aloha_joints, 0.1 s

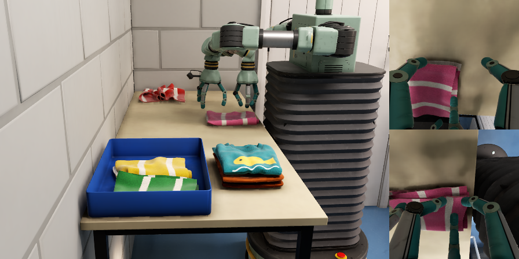R joints 76 33 -91 143 -142 111 110, 290 -104 65, 0 7 -100, -80 59 4, 33, tips 0 -25 146, 21 12 146, -21 12 146. L joints 92 -5 -104 84 -116 91 5, 457 -115 71, 5 0 -100, 54 -84 3, 115, tips 0 66 147, 57 -33 146, -57 -33 147. Torso joints 324. Base. Camera 660 1574 506, -8 -95 -31, -100 8 1
[1.610, -0.090, -1.819, 1.463, -2.030, 1.581, 0.082, 0.81, 0.000, 0.066, 0.147, 0.057, -0.033, 0.146, -0.057, -0.033, 0.147, 1.319, 0.573, -1.584, 2.503, -2.474, 1.938, 1.926, 0.23, 0.000, -0.025, 0.146, 0.021, 0.012, 0.146, -0.021, 0.012, 0.146, 0.324, 0.000, 0.000, 0.000]

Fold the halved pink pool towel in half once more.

[1.591, -0.100, -1.829, 1.447, -2.040, 1.568, 0.086, 0.82, 0.000, 0.066, 0.147, 0.057, -0.033, 0.146, -0.057, -0.032, 0.147, 1.282, 0.621, -1.590, 2.511, -2.498, 1.875, 1.882, 0.24, 0.000, -0.026, 0.146, 0.022, 0.013, 0.146, -0.022, 0.013, 0.146, 0.324, 0.000, 0.000, 0.000]
